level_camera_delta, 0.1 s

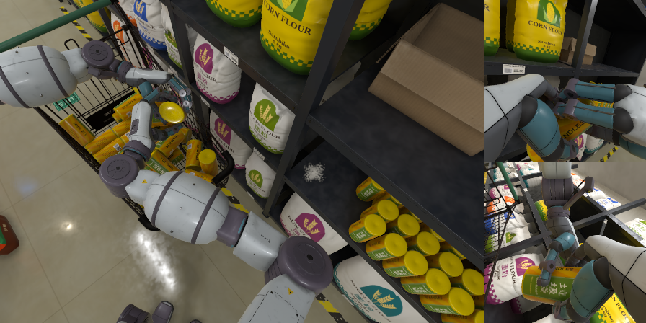R -196 599 464, 54 54 64, -28 -60 75, 56, tips 21 20 153, 30 99 154, 5 93 154. L -194 617 484, 46 65 -60, -88 26 -39, 53, tips 21 -18 153, 29 -92 154, 7 -89 155. Base. Camera 1675, 1 89 46, 100 -2 0

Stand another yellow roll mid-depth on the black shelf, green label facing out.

R501500500500500500484t502521496i499486498m500496499 L501501498500500500497t500500500m500500500 B500500500
